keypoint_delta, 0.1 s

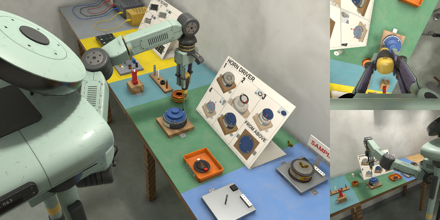R 84 689 1071, 0 100 0, -74 0 -67, 31. Base. Camera 924, 0 62 79, 100 0 0

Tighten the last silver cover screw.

R501499500471500485533500515 B500500500
